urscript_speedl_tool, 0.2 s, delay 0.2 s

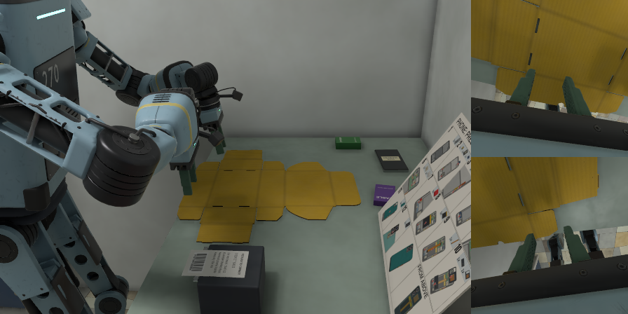R -139 472 919, 1 99 11, -12 11 -99, 45. L -72 477 1152, 19 98 -6, -7 -5 -100, 45. Base. Camera 577, -3 41 91, 100 6 0

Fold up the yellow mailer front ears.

speedl(in_tool([0.000, 0.000, 0.000, 0.00, 0.00, 0.00]), a=5) # right
rq_move(151) # right
speedl(in_tool([-0.073, -0.184, -0.054, -0.14, -0.34, 0.03]), a=5) # left
rq_move(152) # left
set_base([0.000, 0.000, 0.00])
